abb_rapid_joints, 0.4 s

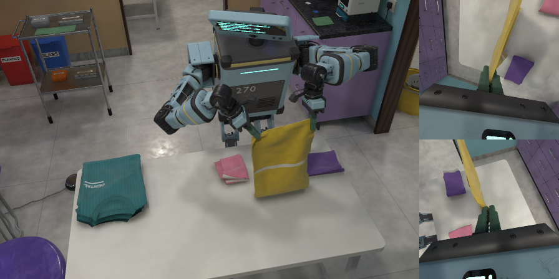R joints 93 35 -44 102 89 -89 -23, 518 -105 1179, 23 59 -77, 97 -15 17, 4. L joints 132 28 -92 95 98 -92 -23, 515 114 1180, 25 1 -97, -97 0 -25, 3. Torso joints 469. Base. Camera 1656 -416 2172, -75 9 -65, 15 99 -5
T_ROB_R: MoveAbsJ [93.0,34.6,-44.4,101.7,89.1,-89.0,-23.3], vmax, fine, tool0;
T_ROB_R: g_MoveTo 4.0;
T_ROB_L: MoveAbsJ [131.9,28.3,-91.8,95.0,98.0,-92.1,-23.3], vmax, fine, tool0;
T_ROB_L: g_MoveTo 3.4;
Set_torso [468.6];
Set_base [0.0,0.0,0.0];

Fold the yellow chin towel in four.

T_ROB_R: MoveAbsJ [90.1,33.3,-46.1,96.4,84.2,-84.8,-29.0], vmax, fine, tool0;
T_ROB_R: g_MoveTo 0.0;
T_ROB_L: MoveAbsJ [127.7,26.8,-93.6,90.9,91.8,-87.6,-25.9], vmax, fine, tool0;
T_ROB_L: g_MoveTo 2.6;
Set_base [0.0,-0.2,0.0];
